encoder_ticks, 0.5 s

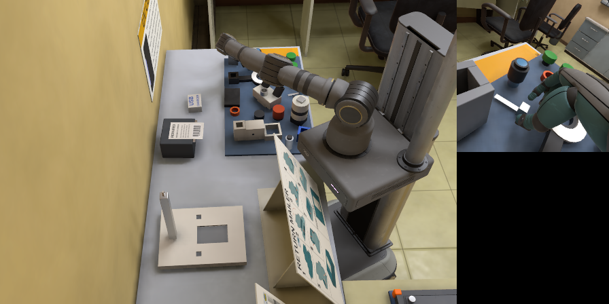R joints 54 84 -53 45 13 67 127, 91 -575 37, -8 -33 -94, -97 24 0, 17, tips 13 18 105, 13 60 105, 6 37 63. Torso joints 573. Base. Camera 792 702 1225, -27 -59 -76, -89 45 -3
2666,3004,1447,2560,2196,2811,3490,17,13,18,105,13,60,105,6,37,63,573,0,0,2048

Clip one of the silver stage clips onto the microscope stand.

2678,3022,1450,2534,2197,2813,3497,14,13,22,105,13,58,105,6,37,62,573,0,0,2048
